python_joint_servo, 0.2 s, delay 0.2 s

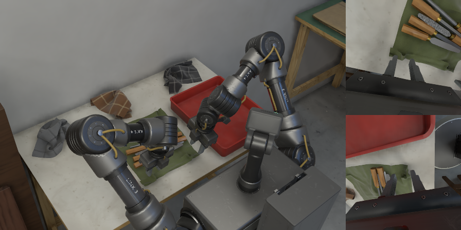R joints 137 13 -97 135 -65 26 126, 359 -83 59, 19 0 -98, -98 2 -19, 38. L joints 139 17 -100 137 -63 25 35, 364 110 61, 19 -1 -98, 4 -100 2, 32. Torso joints 455. Base. Camera -388 659 1212, 56 -46 -69, -61 -79 3
right.servo_j([2.395, 0.225, -1.694, 2.351, -1.133, 0.447, 2.206])
right.gripper.move(0.038)
left.servo_j([2.429, 0.304, -1.750, 2.392, -1.102, 0.439, 0.611])
left.gripper.move(0.032)
torso.move(0.455)
base.move(0.000, 0.000, 0.000)

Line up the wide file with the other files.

right.servo_j([2.416, 0.274, -1.697, 2.247, -1.159, 0.574, 2.071])
right.gripper.move(0.044)
left.servo_j([2.450, 0.342, -1.755, 2.282, -1.134, 0.572, 0.753])
left.gripper.move(0.037)
